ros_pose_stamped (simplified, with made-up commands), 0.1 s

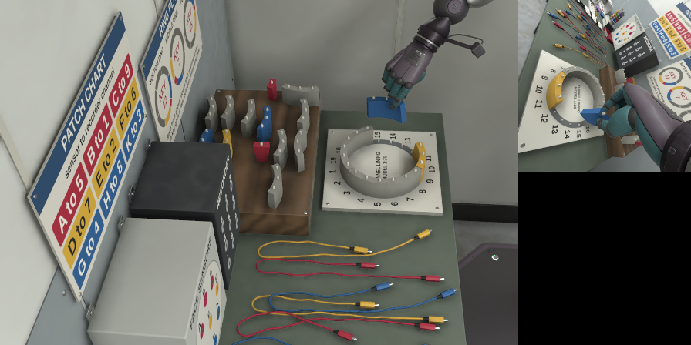R 420 -102 73, 30 -3 -95, 48 87 13, 4, tips 15 34 124, 16 59 125, 7 45 62, -10 43 56, -22 42 51. Base. Camera 522 1101 1064, 13 -69 -71, -99 -12 -7
pose: {position: {x: 0.4195, y: -0.1024, z: 0.0729}, orientation: {x: 0.255, y: 0.955, z: 0.027, w: 0.151}}
gripper: {position: 0.0038}
thumb: {thumb_x: 0.0152, thumb_y: 0.0337, thumb_z: 0.1242}
index: {index_x: 0.0158, index_y: 0.0595, index_z: 0.1253}
middle: {middle_x: 0.0067, middle_y: 0.0455, middle_z: 0.0624}
ring: {ring_x: -0.0100, ring_y: 0.0429, ring_z: 0.0560}
little: {little_x: -0.0219, little_y: 0.0420, little_z: 0.0511}
base: {forward: 0.0000, left: 0.0000, turn_left: 0.000}

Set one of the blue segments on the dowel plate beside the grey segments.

pose: {position: {x: 0.3972, y: -0.0971, z: 0.0527}, orientation: {x: 0.254, y: 0.955, z: 0.027, w: 0.149}}
gripper: {position: 0.0000}
thumb: {thumb_x: 0.0160, thumb_y: 0.0447, thumb_z: 0.1208}
index: {index_x: 0.0176, index_y: 0.0478, index_z: 0.1214}
middle: {middle_x: 0.0067, middle_y: 0.0455, middle_z: 0.0623}
ring: {ring_x: -0.0100, ring_y: 0.0431, ring_z: 0.0558}
little: {little_x: -0.0216, little_y: 0.0421, little_z: 0.0512}
base: {forward: 0.0001, left: 0.0001, turn_left: 0.000}
